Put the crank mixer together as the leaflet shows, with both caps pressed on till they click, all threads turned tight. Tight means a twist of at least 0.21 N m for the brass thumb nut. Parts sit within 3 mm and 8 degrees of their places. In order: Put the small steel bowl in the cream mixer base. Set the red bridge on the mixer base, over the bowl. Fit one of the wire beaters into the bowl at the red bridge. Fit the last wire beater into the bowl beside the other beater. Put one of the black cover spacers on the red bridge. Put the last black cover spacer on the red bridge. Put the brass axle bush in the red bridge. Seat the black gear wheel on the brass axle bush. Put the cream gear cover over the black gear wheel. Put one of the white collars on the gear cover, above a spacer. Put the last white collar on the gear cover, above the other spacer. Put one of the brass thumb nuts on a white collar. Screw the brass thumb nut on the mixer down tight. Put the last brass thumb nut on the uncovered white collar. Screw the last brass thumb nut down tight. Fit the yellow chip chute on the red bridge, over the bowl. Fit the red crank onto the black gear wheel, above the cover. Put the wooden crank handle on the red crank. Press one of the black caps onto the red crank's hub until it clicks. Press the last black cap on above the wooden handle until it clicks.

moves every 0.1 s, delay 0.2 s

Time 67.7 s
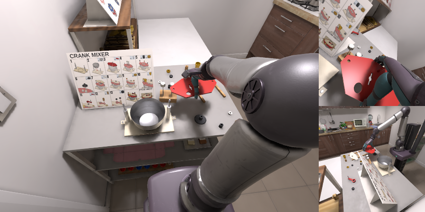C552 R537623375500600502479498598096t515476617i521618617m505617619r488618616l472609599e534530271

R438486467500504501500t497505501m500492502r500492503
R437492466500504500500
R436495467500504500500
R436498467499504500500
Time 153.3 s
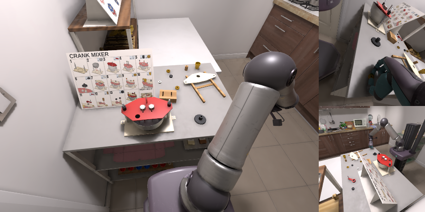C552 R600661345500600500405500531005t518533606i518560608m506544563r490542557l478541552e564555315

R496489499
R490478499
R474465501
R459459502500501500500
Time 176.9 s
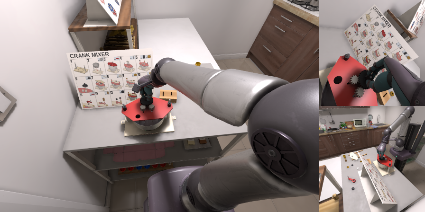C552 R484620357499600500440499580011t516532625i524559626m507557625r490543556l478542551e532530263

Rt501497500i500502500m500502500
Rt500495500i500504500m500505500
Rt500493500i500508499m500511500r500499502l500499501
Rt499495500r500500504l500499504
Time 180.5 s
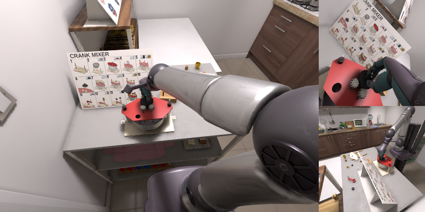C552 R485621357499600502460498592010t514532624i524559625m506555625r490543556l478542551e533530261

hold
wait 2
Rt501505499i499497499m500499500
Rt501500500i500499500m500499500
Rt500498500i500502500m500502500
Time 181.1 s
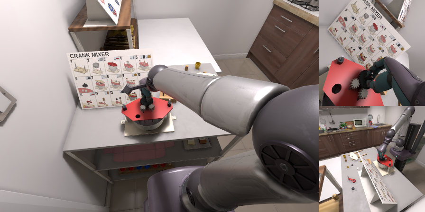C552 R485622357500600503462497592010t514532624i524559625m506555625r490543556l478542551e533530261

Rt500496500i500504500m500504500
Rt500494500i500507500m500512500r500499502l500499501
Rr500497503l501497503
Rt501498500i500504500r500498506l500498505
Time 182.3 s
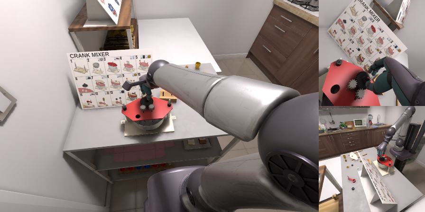C552 R485617358499600503462497592025t515527624i524567625m507566625r490540564l479539557e533530259

R531512529
R524510522500501500500
R515506513
hold
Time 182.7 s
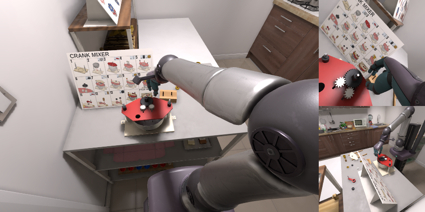C552 R493618365500600502462498593025t515527624i524567625m507566625r490540566l479539559e532530263

hold
hold
hold
hold
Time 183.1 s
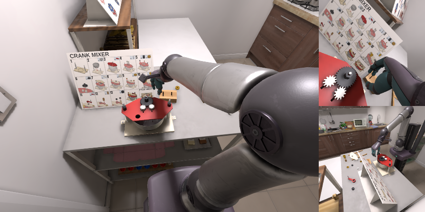C552 R497620368500600502463498593025t515527624i524567625m507566625r490540566l479539559e531530266

Rt500496501i500505502m500503501r500500501
Rt500484502i499518502m499513502r500498512l501498505
Rt500472501i498527501m499526502r498512540l501501526
Rt500468498i497532497m498531500r497546554l497524546
Rt500475496r496564542l492560539
Rt500486497m498516498r499555516l492560519
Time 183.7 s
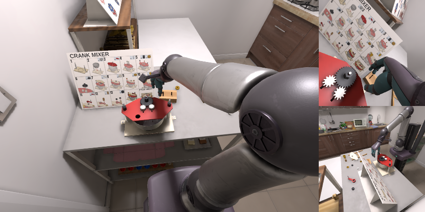C552 R497620368500600502463498593053t515513627i524583628m506579627r490538581l480537567e531530266

Rl496542497
Rr501510498l500514495
Ri500501500l500507496
R502500501t500501500i499500500r500501500l500504498
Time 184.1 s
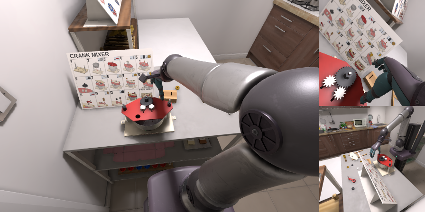C552 R497620368500600502463498593096t515488623i521605624m504605626r487603622l472598606e531530266

R507501508t500505502i500497501m500499500
R514503517500501500500t500501500i500499500m500500499
R527507528m500499500
R538511536500502500500
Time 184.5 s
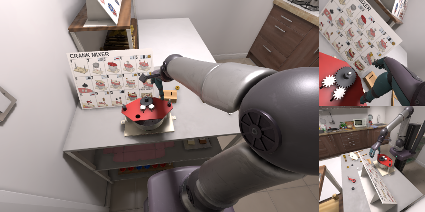C552 R497620369500600502463498593096t515489623i521604625m504606626r487606622l472604603e531530267

R547514542t500499500i500501500
R551516544
R553517545500501500500
R553517545500502500500
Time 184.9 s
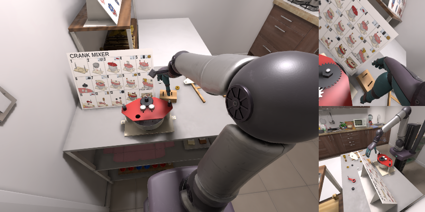C552 R507623379500600501465499594096t515489623i521604625m504605625r487606622l472604603e531531276

R552518545
R552518545500502500500
R552518545
R552517545500502500500
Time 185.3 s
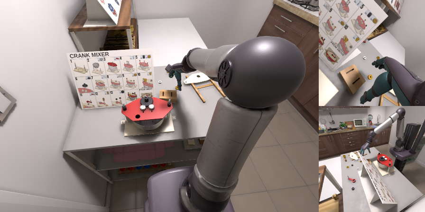C552 R523629393500600501466499594096t515489623i521604625m504605626r487606622l472604603e534534290

R552517545
R552517545501502500500
R552518545
R552518546500502500500
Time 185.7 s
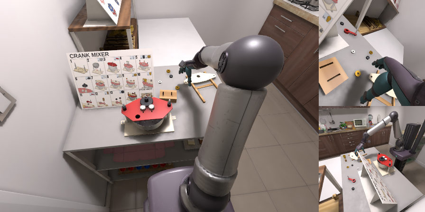C552 R539634407500600500467500595096t515489623i521604625m504605626r487606622l472604603e540541304

R550518545500502500500
R548517543
R540515535
R531512526
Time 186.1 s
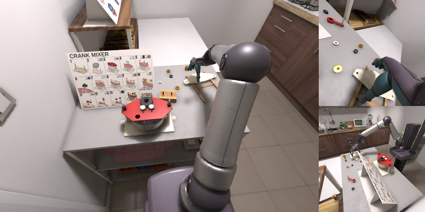C552 R555640421500600500469500595096t515489623i521604625m504605626r487606622l472604603e548551318

R519508515501501500500
hold
hold
hold
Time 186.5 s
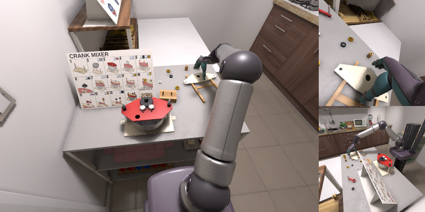C552 R566644430500600500470500595096t515489623i521604625m504605626r487606622l472604603e553561326

hold
R500506500
R500514501500500499500
R500520501
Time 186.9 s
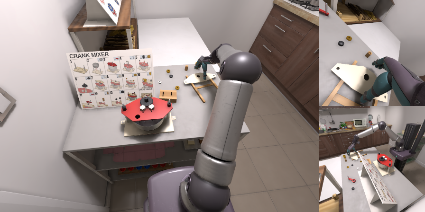C552 R567645431500600500470499596096t515489623i521604625m504605626r487606622l472604603e554562326

R500522501
R500521500
R500517499
R499512499
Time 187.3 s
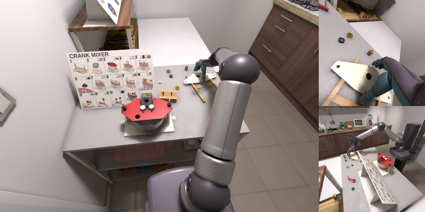C552 R567651431500600500470500596096t515489623i521604625m504605626r487606622l472604603e555564328

R499506499
hold
hold
Rt500505501i500495501m500495500r500495500l500496502
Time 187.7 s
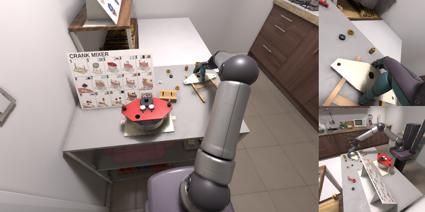C552 R567655431500600500470500596096t515489623i521604625m504605626r487606622l472604603e555566329

Rt500512501i500488501m500489500r500489500l500491504
Rt500513501i500488501m500489500r500489500
Rt500508500i500493500m500495500r500494500l500497502
R500499499t500508502i500499501m500502500r500499500
Rt500519503i500494502m500499500r500498500
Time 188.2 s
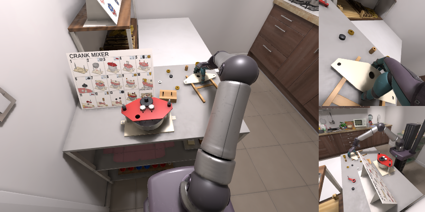C552 R567655431500600500470500596085t515496624i521596626m504596625r487596622l472596606e555566329

Rt501528502i499489502m500496500
Rt500526501r500497500
Ri500485501m500493500r500496501l501498501
Rr501495501
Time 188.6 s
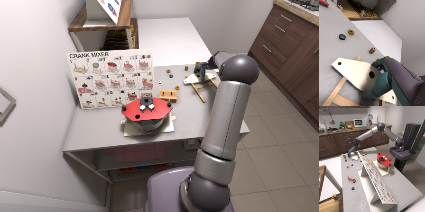C552 R567655431500600500470500596083t515499625i521597626m504597625r487597621l472596606e556566329

hold
Rr501496500
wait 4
R499499499
hold
hold
R496491496
R492482492500501500500
R482471482
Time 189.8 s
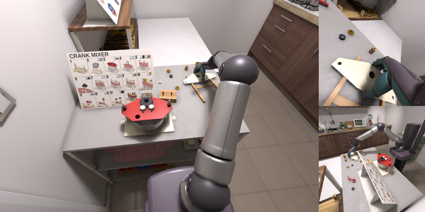C552 R567655431500600500471500596083t515499625i521596626m504597625r488597622l473594607e555566329

R472464472500502500500
R462461462500503500500
R455462457500504500500e466455459
R452464454500504500500e464458456
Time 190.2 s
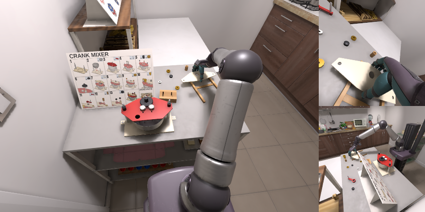C552 R561647426500600500472500596083t515499625i521596626m504597625r488597622l473594607e552559324

R451467452
R450469451499503500500
R450470450499503500500
R449471451499504500500
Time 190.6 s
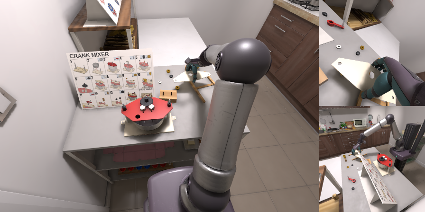C552 R546636413500600501476499597083t515499625i521596626m504597625r488597622l473594607e542545311

R449472450500504500500
R449472451500504500500
R450472451500504500500
R450471451t499524500m501493500r499495501
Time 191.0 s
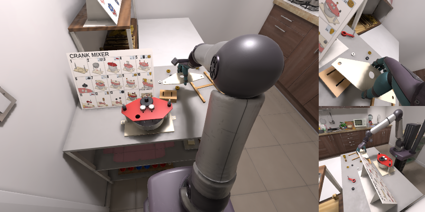C552 R530627398501600500480500598083t515499625i521596626m504597625r488597621l473594607e532536295

R450471451499503500500
R450472451499503501500
R450473450499504501500
R449478449500504501500
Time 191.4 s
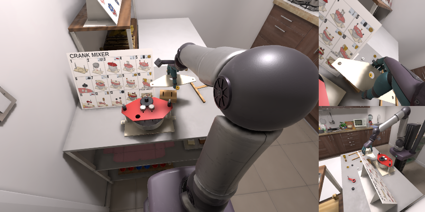C552 R514618384501600500483500599083t515499625i521596626m504597625r487597622l473594607e528531278

R449483447500504500500m500494500r501496500
R450492447500504500500
R453499449
R461505456500503500500
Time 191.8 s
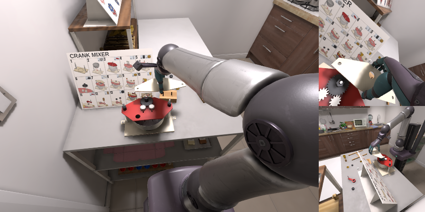C552 R498612368500600500487500599083t515499625i521596626m504597625r487597622l473594607e531530264

R470506466
R482504479
R491502489
hold
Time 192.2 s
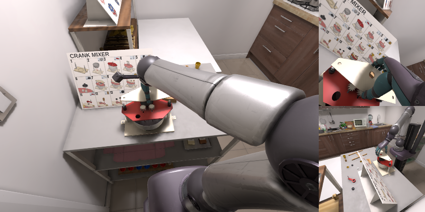C552 R485613356501600500490500599083t515499625i521596626m504597625r488597622l473594607e535530259

hold
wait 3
Rt501524500
R502499500
hold
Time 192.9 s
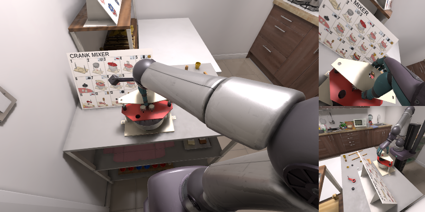C552 R483614354501600500490500600083t515499625i521596626m504597625r488597622l473594607e535530258

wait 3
R502502499
R502504499
R502506499
R502506499
R502507499
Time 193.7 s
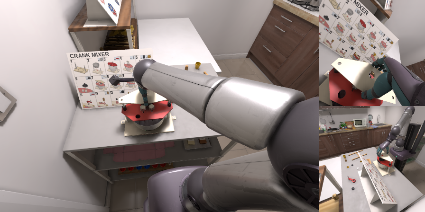C552 R484614354500600500490500600083t515499625i521596626m504597625r488597622l473594607e535530258

R502507499
R501507499
R501507499
R501507499
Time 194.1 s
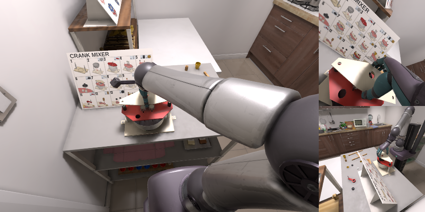C552 R484617354501600500490500600083t515499625i521596626m504597625r488597622l473594607e535530259

R501507499
R501507500
R501507500
R501507500
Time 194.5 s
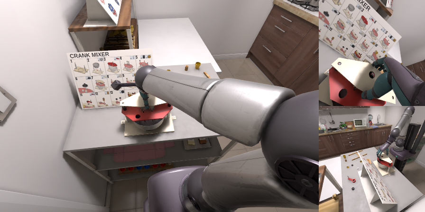C552 R484619354501600500490500600083t515499625i521596626m504597625r488596622l473594607e534530260

R501507499
R501507499
R501507499
R501506499
